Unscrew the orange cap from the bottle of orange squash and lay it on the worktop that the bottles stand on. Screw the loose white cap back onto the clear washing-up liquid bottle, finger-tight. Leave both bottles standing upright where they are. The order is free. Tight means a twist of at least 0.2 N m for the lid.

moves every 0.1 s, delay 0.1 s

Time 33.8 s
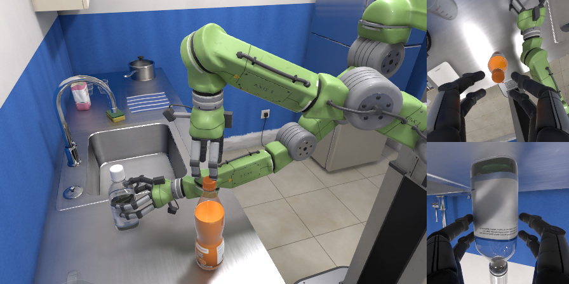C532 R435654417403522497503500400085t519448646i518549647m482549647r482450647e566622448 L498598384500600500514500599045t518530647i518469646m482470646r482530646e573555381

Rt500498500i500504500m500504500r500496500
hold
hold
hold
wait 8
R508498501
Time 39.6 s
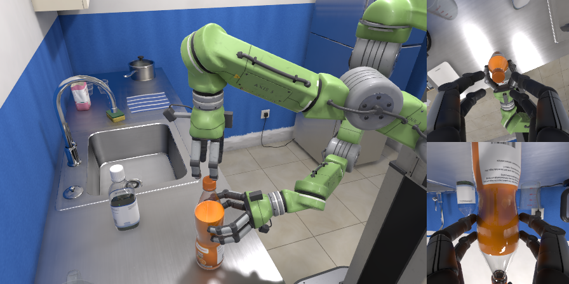C532 R500640384403522489511500401071t519457647i518545647m482546647r482455646e607638453 L498598384500600500514500599045t518530647i518469646m482470646r482530646e573555381

R501499500t500514498i500478497m500478497r500522497
Rt500523496i500465493m500466493r500533493
Rt500524495i500464491m500465492r500535492
Ri500466492
hold
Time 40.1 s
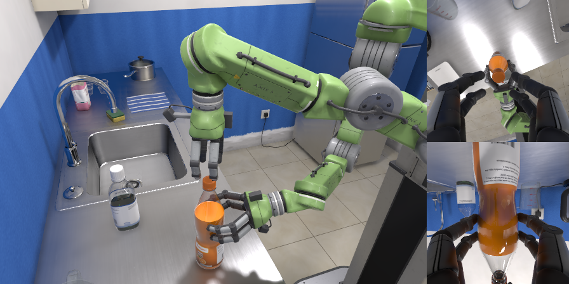C532 R500640384403522489511500401062t519461646i518539646m482540646r482460646e607638453 L498598384500600500514500599045t518530647i518469646m482470646r482530646e573555381

hold
hold
hold
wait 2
R502499501
hold
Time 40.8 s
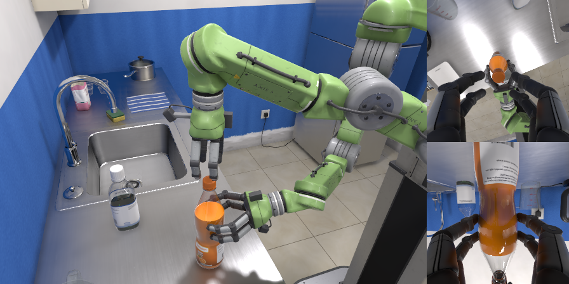C532 R500640384403522489511500401061t519462646i518539646m482539646r482461646e607638453 L498598384500600500514500599045t518530647i518469646m482470646r482530646e573555381

hold
hold
L503512500t500494500i500505500m500505500r500495500
L504523501
L504526501t500494500
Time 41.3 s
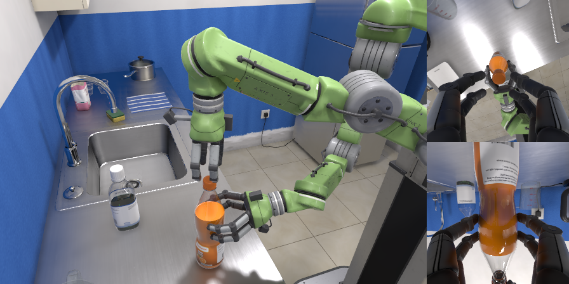C532 R500640384403522489511500401061t519462646i518539646m482539646r482461646e607638453 L498601384500600500514500599040t518527647i518471646m482472646r482528646e573557381

L503520501t500494500i500504500m500505500r500496500
L502512501t500494500i500504500m500505500r500496500
L502504501t500494500i500504500r500496500
Lt500494500i500504500m500505500r500496500
Lt500494500i500504500m500504500r500496500
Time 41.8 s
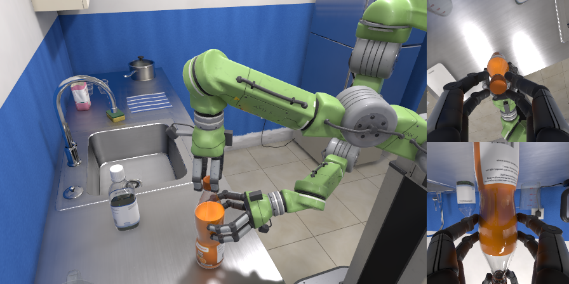C532 R500640384403522489511500401061t519462646i518539646m482540646r482461646e607638453 L498608384500600500514500599024t518518647i518478646m482479646r482522646e574565381

Lt500494500i500504500m500504500r500496500
Lt500494500i500504500m500505500r500496500
Lt500499499i500504500r500496500
Lt500500499i500504500m500505500r500496500
Li500504500m500505500r500496500
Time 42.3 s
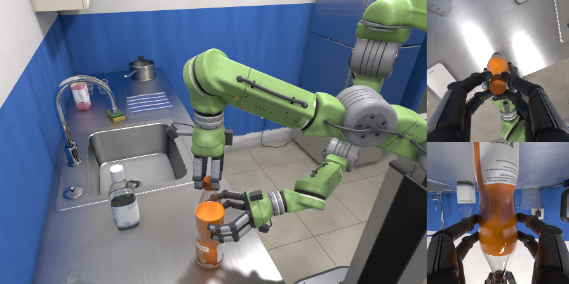C532 R500640385403522489511500401061t519462646i518539646m482539646r482461646e607638453 L498608384500600500514500599013t518512647i518483646m482485646r482516646e574565381

Li500504500m500505500r500496500
Li500504500m500500499r500495500
Li500504500m500499500r500501500
Li500504500r500501500
Li500501500m500501500r500498500
